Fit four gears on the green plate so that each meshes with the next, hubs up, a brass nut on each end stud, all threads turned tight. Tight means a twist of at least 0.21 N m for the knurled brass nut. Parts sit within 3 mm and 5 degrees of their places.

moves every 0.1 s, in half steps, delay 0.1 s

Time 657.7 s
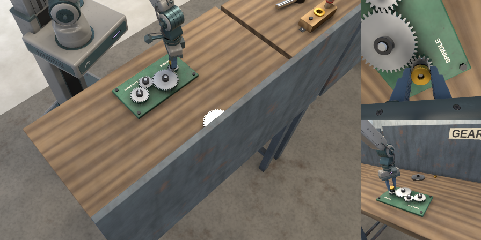C559 R494773478500600500481500598029e444660527

R500502500500626500500e525526544
R500502500500624502500
R500502500502624502500
R500502500502626500500e528536543
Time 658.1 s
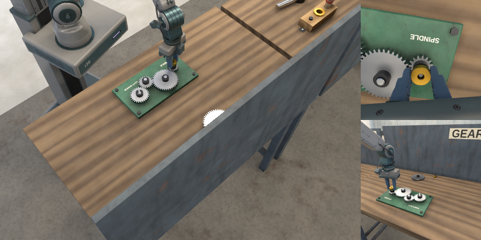C559 R494773478500600500565500576029e449665536

R500502500500626502500
R500502500500626502500
R500502500500624502500e528542541
R498502500500624502500
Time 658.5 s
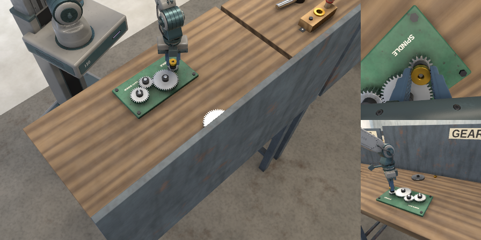C559 R494773478500600500599500485029e455674546

R498502500500626502500e529550537
R498502500502626502500
R498502500502626502500
R498502500502624502500e525552528
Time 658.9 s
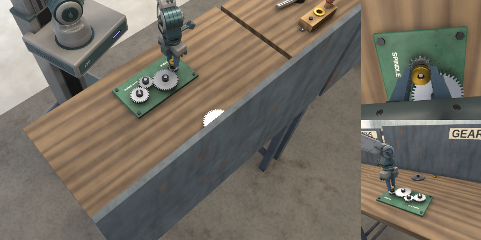C559 R494773478501600500550500414029e460683553

R498502500502624502500
R498502500502626502500
R498502500502626502500e521548519
R498502500502618502512
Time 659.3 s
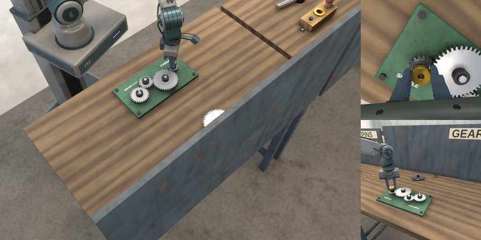C559 R494773478501600500475500403029e463690557

R498502500502578502500
R498502500502526502500
R500502498500458500500e497490493
R500500500500406500500
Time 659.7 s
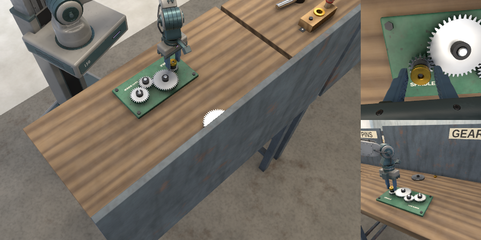C559 R494773478500600500429500429041e466696559

R498500500500380500500e483458484
R500498500500374498500
R500500500500374498500e480454477
R500498500500374498500
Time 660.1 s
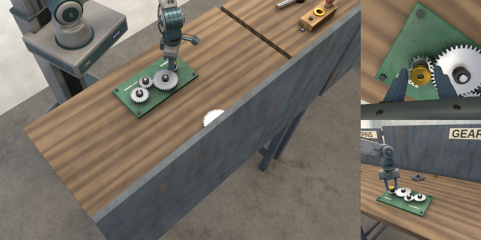C559 R494773478500600500506500400041e462686555

R498500500500376498500e481458475
R500500500500376498500
R500500500498374500500
R500498500500374500500e474456466
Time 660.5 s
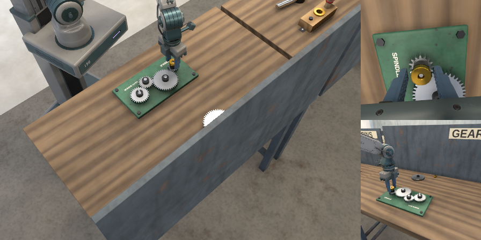C559 R494774478500600500582500442041e457677549

R498498500500376498500
R500500500500376498500e476460460
R500500500500374498500
R500500500500374500500e478468461
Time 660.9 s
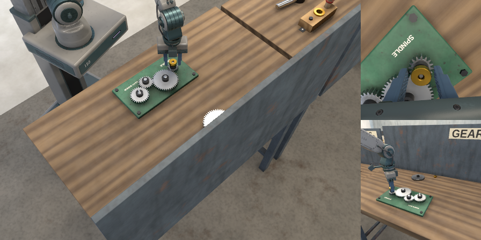C559 R494773478500600500596500528041e452668540

R500498498500376500500
R500498500500376498500
R500498500500374498500e476472458
R498500500498374498500
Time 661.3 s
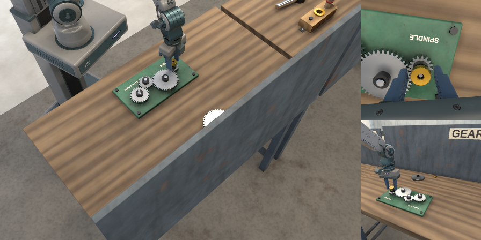C559 R494773478500600500549500587041e448663533

R500500500498376500500
R500500500500376500500e482484461
R500498498500376500500
R500500500500376500500
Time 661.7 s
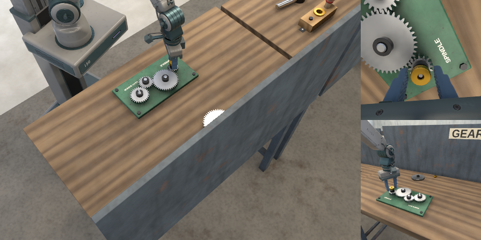C559 R494773478500600500452500588041e443658523

R500498500500376498500e483488466
R500498500500382498500
R500500500500424500500
R500500500500470500500
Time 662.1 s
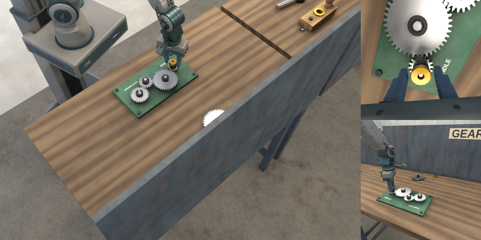C559 R494773478500600500402500522041e440656517

R500500500
hold
R500500500500502500460
R500500500500504500500
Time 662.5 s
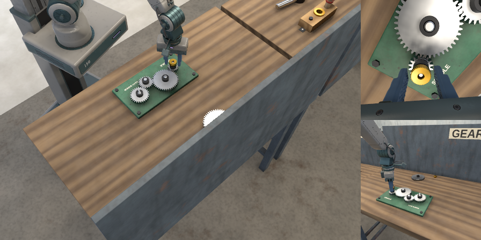C559 R494773478500600500401500517041e439656517

R500500500500512500500
R500500500500552500500
R500500500500596500500e514510530
R500500500500622502500
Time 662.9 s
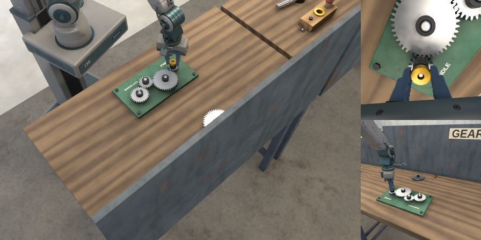C559 R494773478500600500409500541029e441657519

R500500500500626502500
R500500500500624500500e520516539
R500502500500624500500
R500502500502626500500
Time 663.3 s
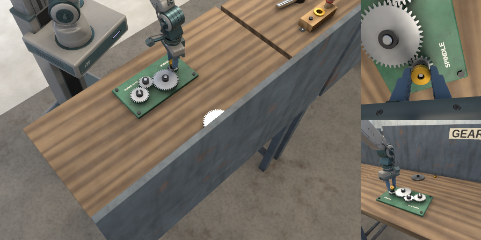C559 R494773478500600500464500593029e444659525

R500502500502626500500e524524542
R500502500502624502500
R500502500502624502500
R500502500500626502500e525532544
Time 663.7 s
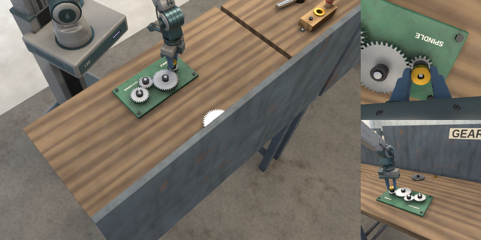C559 R494773478500600500550500586029e448664534

R500502500500626502500
R500502500500626502500e529540545
R500502500500624502500
R500502500500624502500e528546543
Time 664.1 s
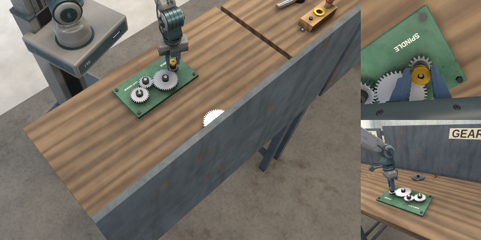C559 R494773478500600500599500514029e453670543

R500502500500624502500
R500502500500626502500e527550536
R500502500502626502500
R500502500502626502500e527550528
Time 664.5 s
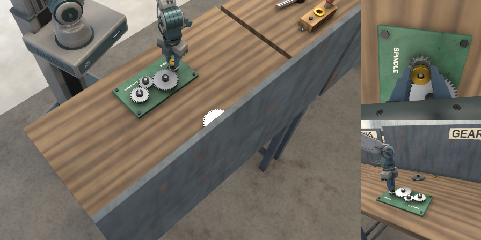C559 R494773478500600500565499424029e460682552

R500502500502624502500
R500502500502624502500e522550523
R500502500500626502500
R500502500500626502500
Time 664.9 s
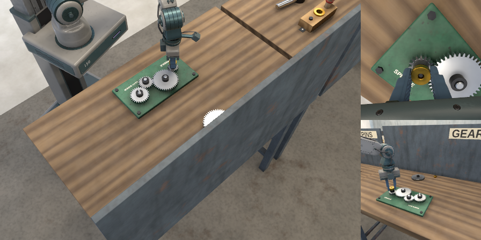C559 R494773478500600500482500402029e464692558

R500502500500618502512e517544516
R500502500500578500500
R498502500500526500500
R498500500500458500500
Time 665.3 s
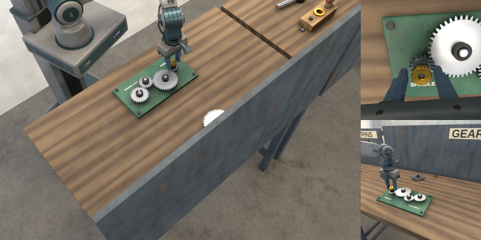C559 R494774478500600500424500435041e466697560

R498500498500406500500e490470488
R500500498500380500500
R498500500500374500500e484456480
R500500500500374498500
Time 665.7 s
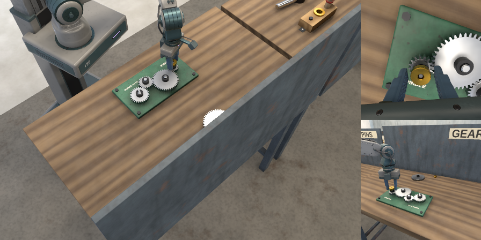C559 R494774478500600500479500402041e463690556

R500500500500374498500e480456477
R500500500500374498500
R498498502500376500500
R498498500500376500500e478456471
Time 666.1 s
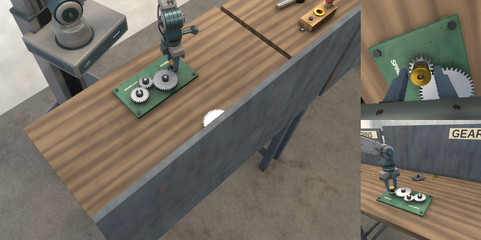C559 R494774478500600500555500416041e460683553

R500500500500374498500
R502500500500374498500e477458464
R500498500500376498500
R500498500500376500500
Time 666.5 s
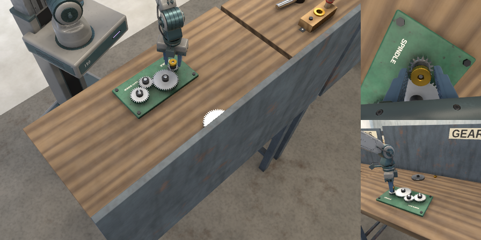C559 R494774478500600500600500502041e454671543

R500500500500374500500e476466460
R500500500500374498500
R498500500500376498500e476470460
R498498500500376498500
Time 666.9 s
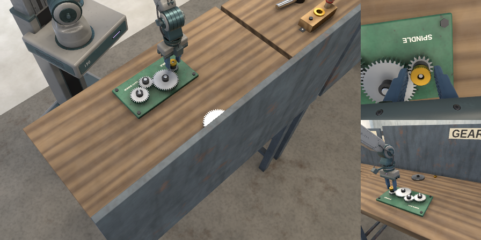C559 R494774478500600500561500579041e449664534

R500500500500376500500
R502498500498376500500e480480461
R500498498498374498500
R500498500500374498500
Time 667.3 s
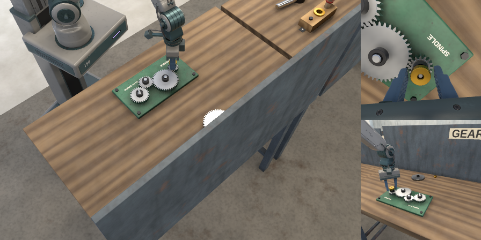C559 R494774478500600500477500597041e444659526

R498500498500376500500e483488464
R500500500500376500500
R500500502500384500500
R500498498500426500500
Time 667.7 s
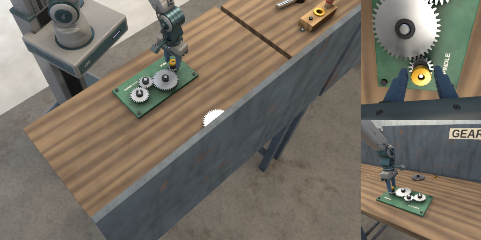C559 R494774478500600500409500543041e440657518

R500500498500470500500
hold
hold
R498500500500504500460
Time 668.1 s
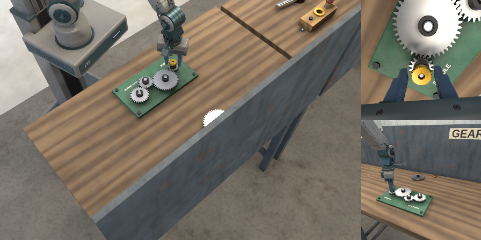C559 R494774478500600500402500521041e440657517

R498500502500514500500
R500500502500554500500e508504522
R500500502500596500500
R500500502500620500500
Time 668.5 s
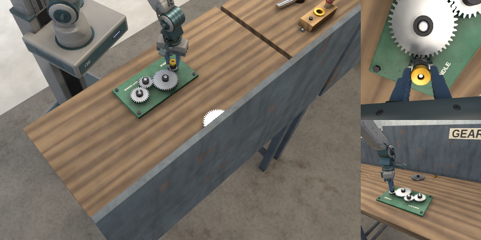C559 R494774478500600500407500536029e440657518

R500500502500624500500e518514539
R500500502500626500500
R500500502500626502500
R500500502500624502500e523522544
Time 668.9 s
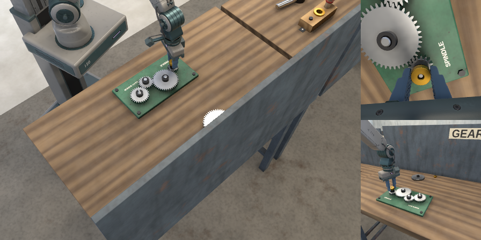C559 R494774478500600500468500595029e444659526

R500502500502624502500
R500502500500626500500e527528547
R500502500500626500500
R500502500500626502500e527534547
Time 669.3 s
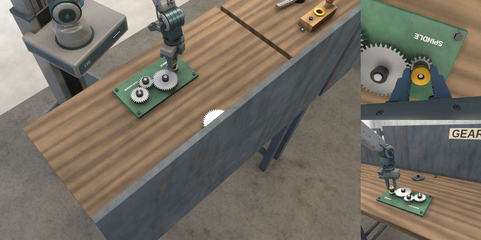C559 R494773478500600500563500578029e450666537

R500502500502624502500
R500502500500624502500e527542545
R498502500500624502500
R498502500500626502500e528546543
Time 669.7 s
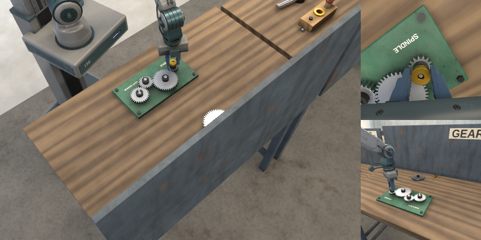C559 R494773478500600500600500500029e455673546

R498502500500626502500
R498502500500626502500e527550536
R498502500502624502500
R498502500502624502500e523550527
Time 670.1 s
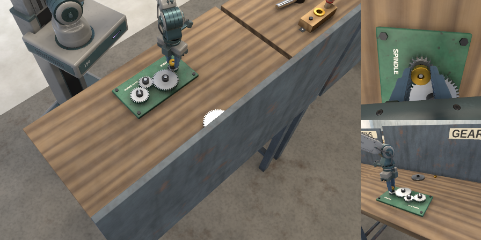C559 R494773478500600500562500422029e460683553

R498502500502626502500
R498502500502626502500e522550523
R498502500500626502500
R498502500500626502500
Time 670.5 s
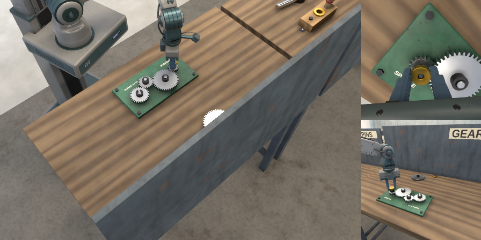C559 R494774478500600500478500402029e464693558

R498502500502618502511e517542516
R498502500502578502500
R500502500500526502500
R500500500500458500500
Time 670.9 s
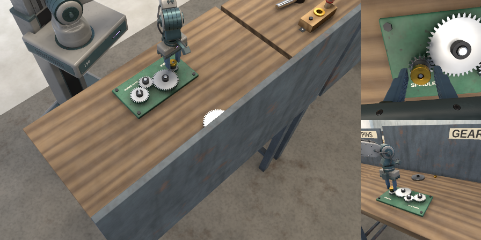C559 R494774478500600500421500438040e467698560

R498500500500404500500e488468489
R498500500500380498500
R500500500500376498500e483458484
R500498500500374498500
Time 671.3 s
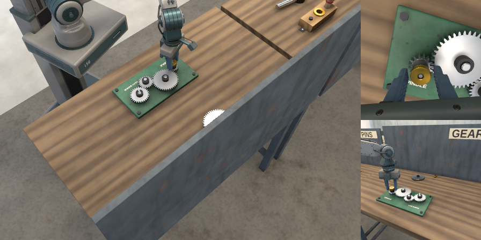C559 R494774478500600500465500406040e465693558

R500500500498374498500e480456477
R500500500498374498500
R498500500500374500500e479456473
R500498498500376500500
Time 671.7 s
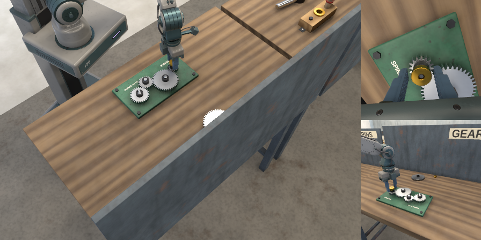C559 R494774478500600500561500421040e459681552

R500498500500376500500e478458467
R500498500500374498500
R498500500500374498500e475460462
R498500500500376498500
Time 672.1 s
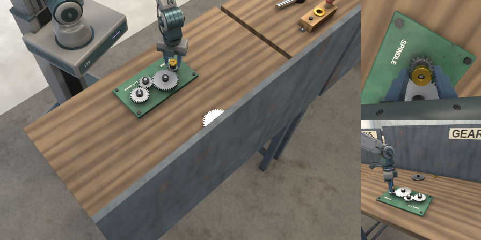C559 R494774478500600500600500498040e454672544

R500500500500376500500
R502498500500374500500e476466458
R500498500500374498500
R500500500500376498500e476472460
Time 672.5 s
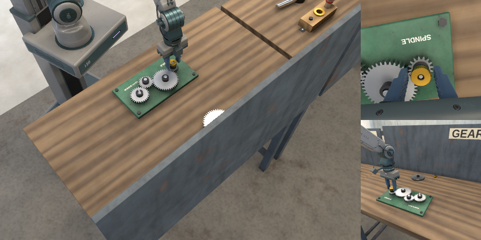C559 R494774478500600500564500577040e449665535

R498500500500376498500
R500500500498376500500
R500498500498376500500e479480463
R500498500500374500500
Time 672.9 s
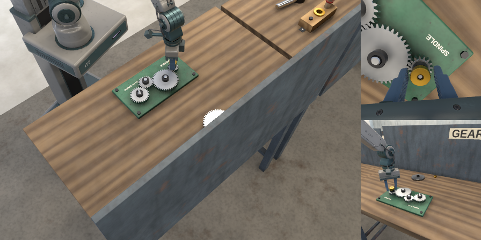C559 R494774478500600500492500600040e445661528

R500500500500374500500e483486464
R500500498500376498500
R500500500500384498500
R500498500500426500500
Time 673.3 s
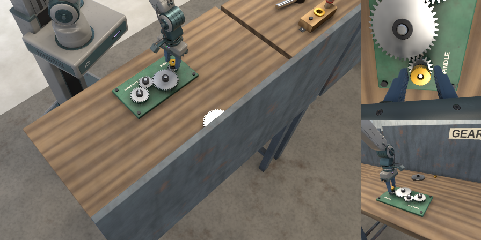C559 R494774478500600500411500546040e440657518

R500498500500470500500
hold
hold
R500500498500504500460
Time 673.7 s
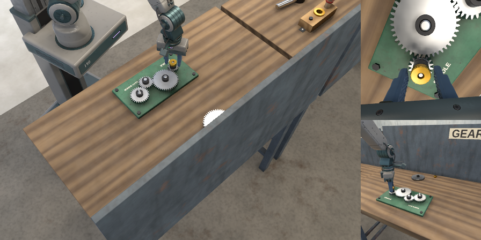C559 R494774478500600500403500524040e440657517

R500500500500512500500
R500500500500550500500e510506520
R500500500500590500500
R500502500500610502500
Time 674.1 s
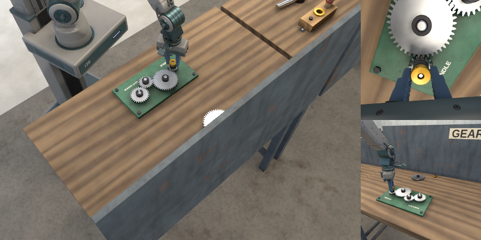C559 R494774478500600500408500539029e441657519

R500502500500614502500e519514535
R500502500500614500500
R500502500502616500500e522518539
R500502500502616500500
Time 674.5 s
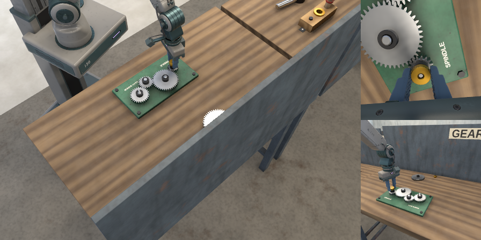C559 R494774478500600500463500593029e444659526

R500502500502614502500
R500502500500614502500e524526540
R500502500500614502500
R500502500500614502500e524532542
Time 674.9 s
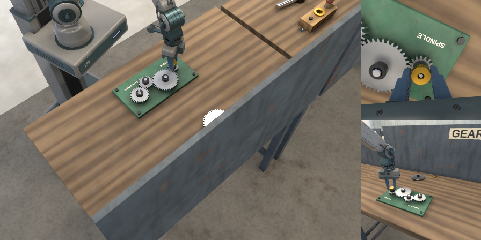C559 R494774478500600500553500585029e450665536

R500502500500616502500
R500502500500616502500e526536542
R500504500500614502500
R500504500500614502500e526540540
